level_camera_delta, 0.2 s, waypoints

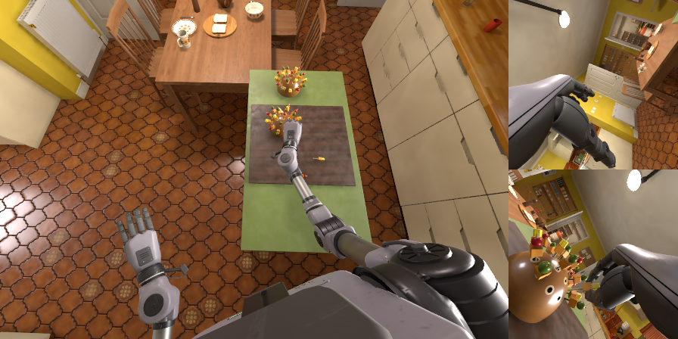R 191 718 464, 43 59 68, -19 -67 71, 0, tips 14 36 124, 21 59 125, 5 45 63, -12 42 56, -28 40 51. L -355 580 -4, -63 61 49, -1 62 -78, 96, tips 15 12 123, 26 -105 124, 5 -106 125, -16 -106 122, -40 -102 103. Base. Camera 840, 0 95 31, 100 0 0

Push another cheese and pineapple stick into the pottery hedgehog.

R492496511506498489499t507524490i498475487r500500500l500500500 L500500500m500500500 B500500500
